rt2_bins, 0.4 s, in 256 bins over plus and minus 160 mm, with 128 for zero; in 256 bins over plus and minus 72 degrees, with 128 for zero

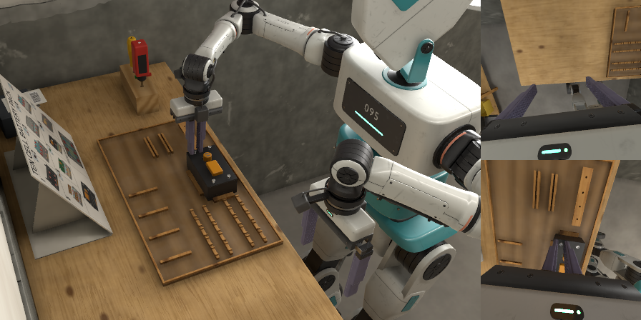R 421 -347 81, 3 0 -100, -100 7 -3, 15. L 441 251 261, 0 0 -100, 0 -100 0, 128. Base. Camera 975 753 1154, -40 -62 -67, -86 50 5

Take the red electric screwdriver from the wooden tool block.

0 129 88 170 124 131 127 131 128 128 128 128 128 128 0 128 128 128
